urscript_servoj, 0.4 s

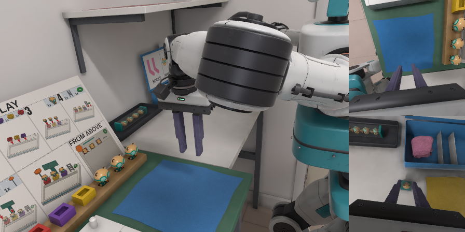R joints 88 50 -88 109 -111 82 -114, 532 -229 50, 37 -4 -93, -11 -99 0, 39. L joints 132 62 -123 124 -69 80 -35, 363 248 106, 0 -9 -100, 100 1 0, 33. Torso joints 266. Base. Camera 110 786 459, 44 -80 -40, -89 -45 -8
servoj([1.5425, 0.8724, -1.5385, 1.9056, -1.9368, 1.4295, -1.9815]) # right
rq_move(177) # right
servoj([2.2980, 1.0804, -2.1505, 2.1608, -1.2087, 1.3888, -0.6056]) # left
rq_move(189) # left
set_torso([0.266])
set_base([0.000, 0.000, 0.0000])

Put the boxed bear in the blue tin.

servoj([1.5864, 0.9069, -1.5040, 1.9486, -1.9074, 1.4471, -2.0260]) # right
rq_move(196) # right
servoj([2.2995, 1.0824, -2.1502, 2.1632, -1.2089, 1.3896, -0.6045]) # left
